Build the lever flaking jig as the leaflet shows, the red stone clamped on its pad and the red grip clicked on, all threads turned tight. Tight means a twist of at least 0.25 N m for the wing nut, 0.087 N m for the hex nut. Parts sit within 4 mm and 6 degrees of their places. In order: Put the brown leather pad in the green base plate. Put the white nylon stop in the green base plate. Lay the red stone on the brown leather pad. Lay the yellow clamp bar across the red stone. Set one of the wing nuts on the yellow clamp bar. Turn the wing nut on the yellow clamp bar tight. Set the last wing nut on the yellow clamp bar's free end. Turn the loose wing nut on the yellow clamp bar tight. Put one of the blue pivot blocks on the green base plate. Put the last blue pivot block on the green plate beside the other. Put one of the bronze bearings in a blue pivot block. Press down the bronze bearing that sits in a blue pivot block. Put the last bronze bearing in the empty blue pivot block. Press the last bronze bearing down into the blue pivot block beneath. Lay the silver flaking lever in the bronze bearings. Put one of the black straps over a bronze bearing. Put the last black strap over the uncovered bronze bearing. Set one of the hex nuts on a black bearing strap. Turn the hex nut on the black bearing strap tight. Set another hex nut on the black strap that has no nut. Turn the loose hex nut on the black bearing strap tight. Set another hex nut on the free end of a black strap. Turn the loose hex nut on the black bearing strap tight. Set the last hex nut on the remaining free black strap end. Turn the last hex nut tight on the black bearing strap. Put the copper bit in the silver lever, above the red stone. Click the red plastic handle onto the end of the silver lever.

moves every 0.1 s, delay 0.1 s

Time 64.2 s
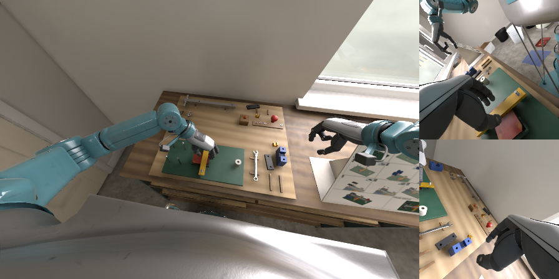C558 R587599307500600500481500598019t515523624i515571626m507543574e629569224 L496628313501600500401501516030t515476624i524431625m506431626e408585290

L500491500
hold
hold
hold
L500500502500498500500i500501500m500501500
L499500504500495500500t500495499i499503499m500503499
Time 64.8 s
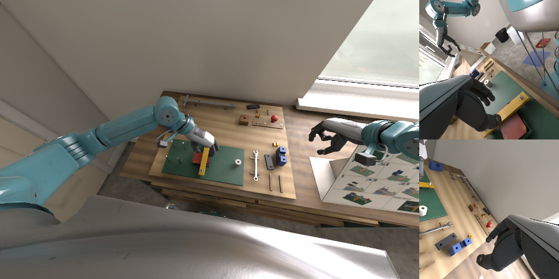C558 R587599307500600500481500598019t515523624i515571626m507543574e629569224 L496624313501600500401501516030t515476624i524431625m506431626e408585291

L497500508500490500500t500498500i500502500m500502500
L495501511500486500500t500497499i500502499m500502499
L494501514500483500500t501490498i499505499m500505498
L494500515500481500500t500500501i499500500m500501500
L494500515500480500500t500494499i500502500m500503499
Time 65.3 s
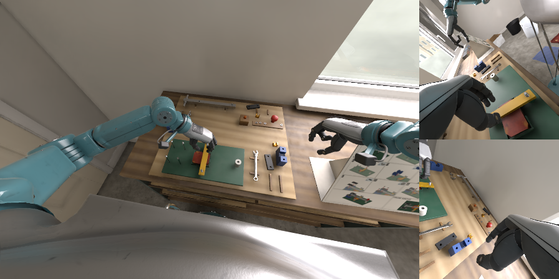C558 R587599307500600500481500598019t515523624i515571626m507543574e629569224 L494625319501600500400501493018t516469623i523436624m506436624e405585288

L494500515500481500500t499504501i501498501m500498501
L494500516500481500500m500498501
L494500516500481500500
L494501515500481501500
L494500515501481501500
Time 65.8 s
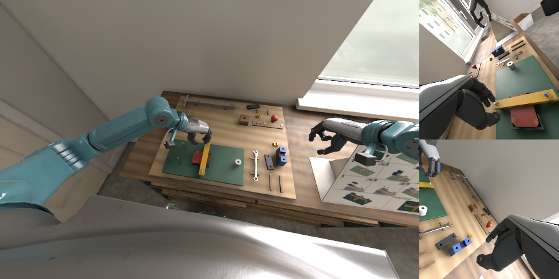C558 R587599307500600500481500598019t515523624i515571626m507543574e629569224 L491625326501600500408501462023t515472624i524434625m506434625e404586286

L494500516501481500500
L494500516500481500500
L494501516500480500500
L494501515500480500500
L494500515500481500500
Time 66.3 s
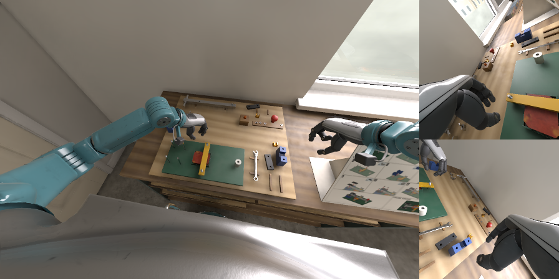C558 R587599307500600500481500598019t515523624i515571626m507543574e629569224 L488625334501600500427500432023t515472624i524434625m506434625e406589285

L494500515500481501500
L494500516501481501500
L494500516501481500500
L494500515500481500500
L494501515500481501500
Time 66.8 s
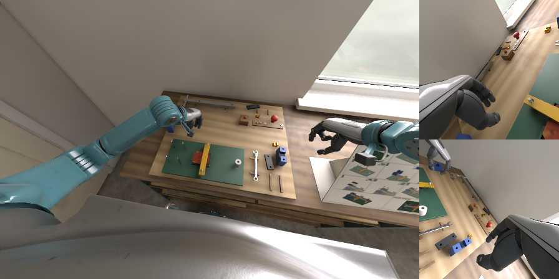C558 R587599307500600500481500598019t515523624i515571626m507543574e629569224 L484625343501600500458501409023t515472624i524434625m506434625e413593285

L495500516500481501500
L494500516500481500500
L494500516500480500500
L494500515500481500500
L495500515501481501500
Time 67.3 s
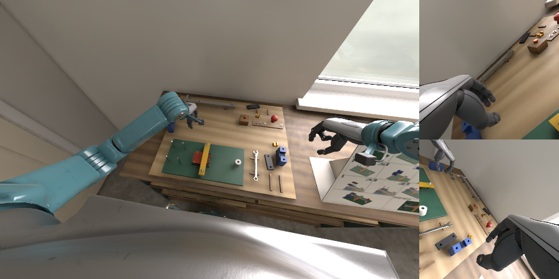C558 R587599307500600500481500598019t515523624i515571626m507543574e629569224 L481625351500600500489500401023t515472624i524434625m506434625e419595286

L494500516501481501500
L494500516500481500500
L494500516500481500500
L494500515500481500500e517496510
L494500515500481500500e517494510
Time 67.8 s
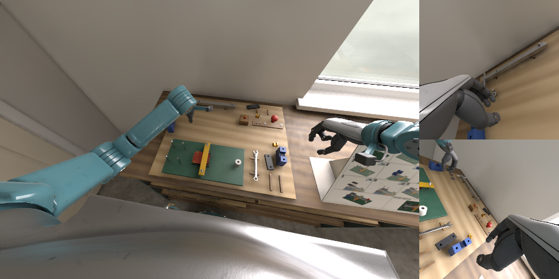C558 R587599307500600500481500598019t515523624i515571626m507543574e629569224 L478625360500600500527500404023t515472624i524434625m506434625e430595291

L494500516500481501500e519494510
L494500516500481501500e520494510
L495500515501481500500e520493510
L495500515501480500500
L494501515500481500500
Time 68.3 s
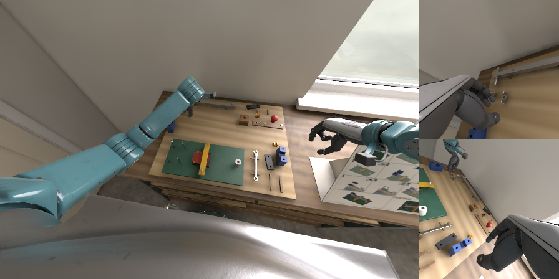C558 R587599307500600500481500598019t515523624i515571626m507543574e629569224 L474625368500600500559500419023t515472624i524434625m506434625e441591296

L494502516500481500500
L494505515500482500500
L495508513500484501500
L496511509501489501500
L498511504501494500500
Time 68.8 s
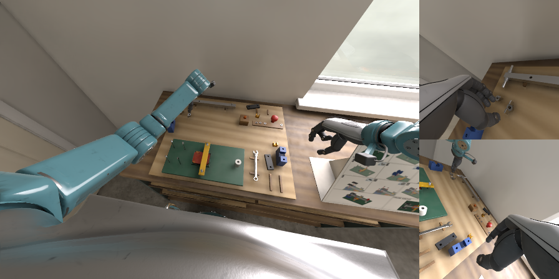C558 R587599307500600500481500598019t515523624i515571626m507543574e629569224 L472628376500600499582500442023t515472624i524434625m506434625e451585301

L499508501
L500503501
hold
hold
hold
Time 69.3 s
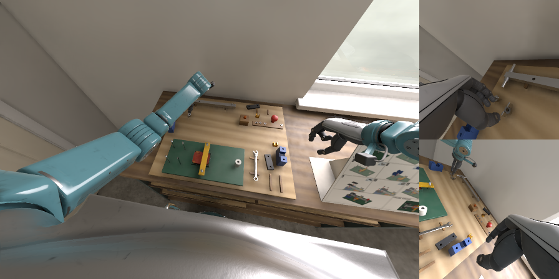C558 R587599307500600500481500598019t515523624i515571626m507543574e629569224 L471631376500600500583500445023t515472624i524434625m506434625e452584301

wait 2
L501503502500502500500
L503507504500504500500
L505512506500505500500
L505516507500506500500
L503518505500505500500
L502518502
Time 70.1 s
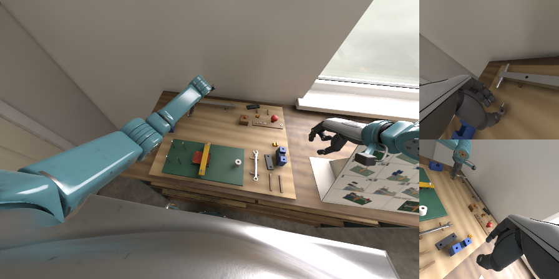C558 R587599307500600500481500598019t515523624i515571626m507543574e629569224 L473636379500600500579500438023t515472624i524434625m506434625e454584301

L501515501
L500512500
L500507500
hold
L500500500
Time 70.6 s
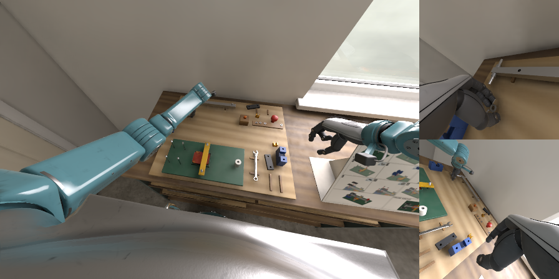C558 R587599307500600500481500598019t515523624i515571626m507543574e629569224 L473642379500600500578500438023t515472624i524434625m506434625e455584301

Lt500498500i500503500m500503500
Lt500496500i500505500m500505500
Li500505500m500505500
Lt500496500i500505500m500505500
Lt500497500i500505500m500505500
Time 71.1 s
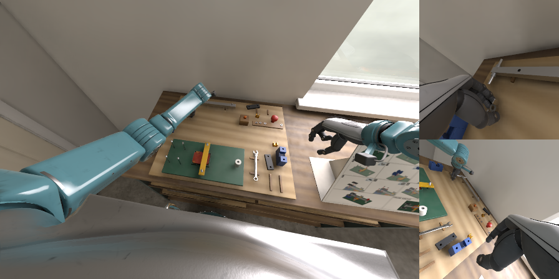C558 R587599307500600500481500598019t515523624i515571626m507543574e629569224 L473642379500600500578500438016t515469624i524438625m506438625e455584301

Lt500497500i500506500m500505500
Lt500501500i500501500m500505500
Lt500497499i499502499m500501499
Lt501491498i499504498m500502498
Lt501487496i499506498m500503497
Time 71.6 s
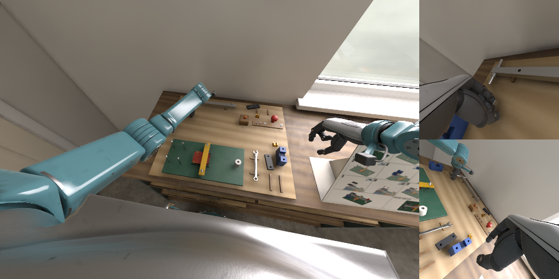C558 R587599307500600500481500598019t515523624i515571626m507543574e629569224 L473642379500600500578500438012t515469624i524442626m506443626e455584301

Lt501490497i499504498m500503498
Li499505498m500504498
hold
Li499506499
Lt501491498
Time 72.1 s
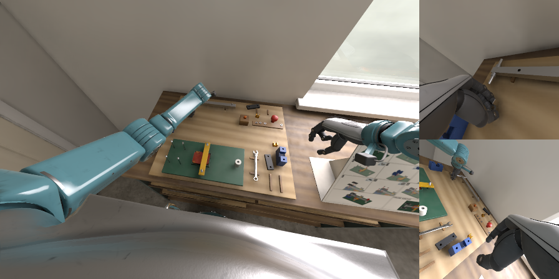C558 R587599307500600500481500598019t515523624i515571626m507543574e629569224 L473642379500600500578500438009t515466624i525442625m507443625e455584301

Li498506498m499505498
L500498500t502490497
L500494500t502489497
L500488500
L500481500
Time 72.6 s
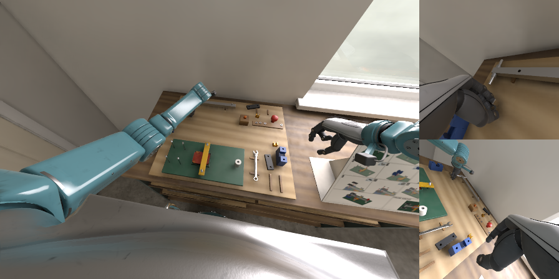C558 R587599307500600500481500598019t515523624i515571626m507543574e629569224 L473641379500600500578500438009t515467624i524442625m506443625e455584301

L500474501i499507498
L499470501
L500472500t501488496
L500480500
L500489500m500505498
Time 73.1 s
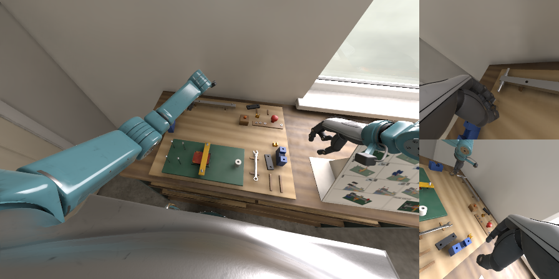C558 R587599307500600500481500598019t515523624i515571626m507543574e629569224 L473628379500600500578500438009t515466624i524442626m506443625e452583302

hold
L500499500
hold
hold
B500501500
B499509500
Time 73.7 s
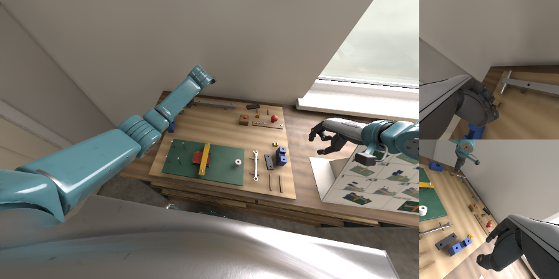C558 R587599307500600500481500598019t515523624i515571626m507543574e629569224 L473626379500600500578500438009t515466624i524442626m506443625e452582302

B497522500
B495537500
B493548500
B492554500
B492553500
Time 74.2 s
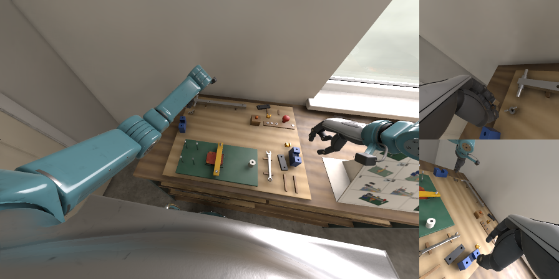C558 R587599307500600500481500598019t515523624i515571626m507543574e629569224 L473626379500600500578500438009t515466624i524442626m506443625e452582302

B493546500
B495535500
B497521500
hold
hold
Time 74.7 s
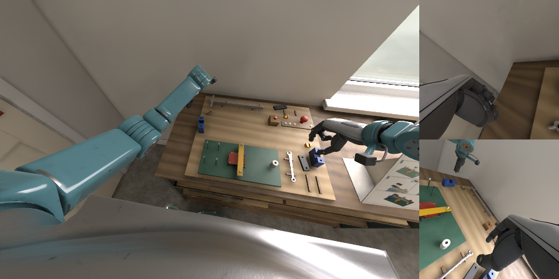C558 R587599307501600500481500598019t515523624i515571626m507543574e630569224 L473626379500600500578500438009t515466624i524442626m506443625e453582302

hold
hold
hold
hold
hold
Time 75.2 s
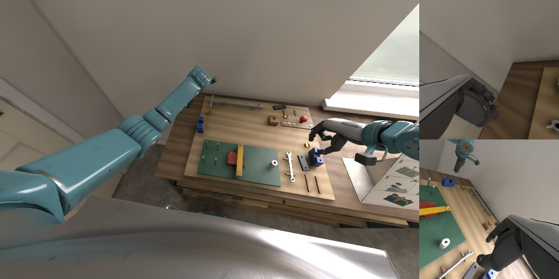C558 R587599307500600500481500598019t515523624i515571626m507543574e630569224 L473626379500600500578500438009t515466624i524442626m506443625e452582302

L505500496
L510500491500501500500t502488496i498508497
L520500483500502500500
L529500475500503500500
L537500469500503500500
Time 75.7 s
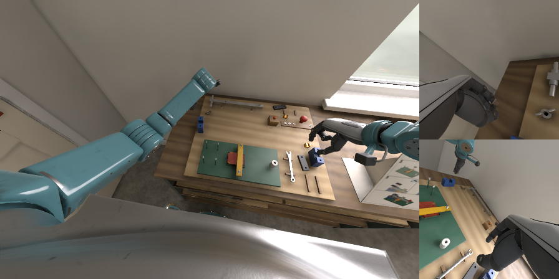C558 R587599307500600500481500598019t515523624i515571626m507543574e629569224 L481626373500600500576500436009t515466624i524442626m506443625e454586299

L540499467500503500500e513507490
L542499466500504500500e510501496
L542500465499504500500e509497500
L542500465499503500500e511494502
L542499465499503500500e514491503
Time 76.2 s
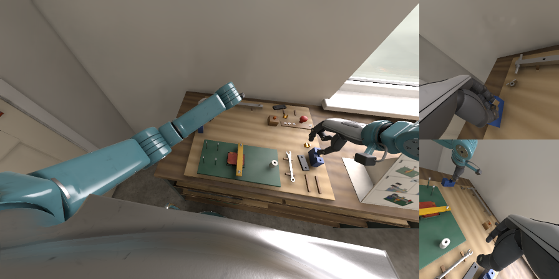C558 R587599307500600500481500598019t515523624i515571626m507543574e629569224 L501625356500600500573500431009t515466624i524442626m506443625e459587297

L541499465499504500500e517490502
L541499465500504500500e520488501
L541500465500503500500e523486500
L541500466499503500500e526484499
L538500469499503499500e527484497
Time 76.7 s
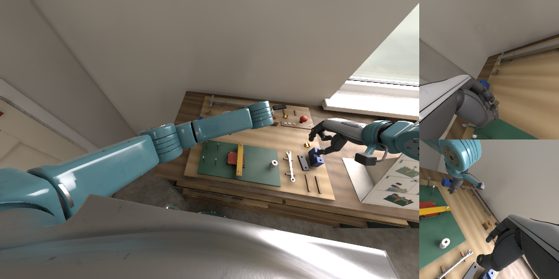C558 R587599307500600500481500598019t515523624i515571626m507543574e629569224 L525625336499600500568501426009t515466624i524442626m506443625e472580297

L533501473499503499500e525486495
L523504481e518490495
L513506489500501500500e511495496
L505505496500501500500
hold
